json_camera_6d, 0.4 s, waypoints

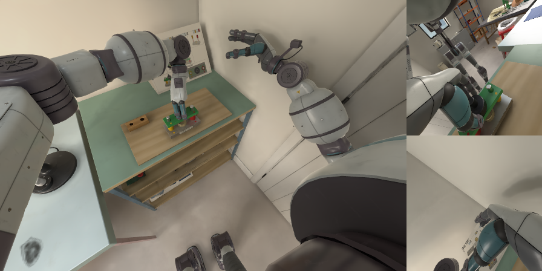R 111 -353 573, -98 -14 11, 18 -85 49, 119, tips 21 -14 152, 30 130 154, 6 130 155. L -108 -118 701, 0 54 84, -15 -83 54, 52, tips 22 -21 153, 30 -94 155, 5 -91 155. Base. Camera 654, 0 -54 -84
{"right": {"position": [0.111, -0.353, 0.573], "rotation": [-0.022, -0.500, -0.866, 0.178, -0.854, 0.489], "gripper": 0.119, "thumb": [0.021, -0.014, 0.152], "index": [0.030, 0.130, 0.154], "middle": [0.006, 0.130, 0.155]}, "left": {"position": [-0.108, -0.118, 0.701], "rotation": [-0.989, 0.122, -0.081, -0.146, -0.832, 0.536], "gripper": 0.052, "thumb": [0.022, -0.021, 0.153], "index": [0.030, -0.094, 0.155], "middle": [0.005, -0.091, 0.155]}, "base": [0.000, 0.000, 0.000]}

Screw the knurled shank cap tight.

{"right": {"position": [0.110, -0.352, 0.572], "rotation": [-0.023, -0.500, -0.866, 0.177, -0.854, 0.488], "gripper": 0.119, "thumb": [0.021, -0.014, 0.152], "index": [0.030, 0.130, 0.154], "middle": [0.006, 0.130, 0.155]}, "left": {"position": [-0.110, -0.119, 0.698], "rotation": [-0.597, 0.673, -0.436, -0.802, -0.501, 0.325], "gripper": 0.062, "thumb": [0.022, -0.016, 0.153], "index": [0.030, -0.099, 0.155], "middle": [0.005, -0.099, 0.155]}, "base": [0.000, 0.000, 0.000]}
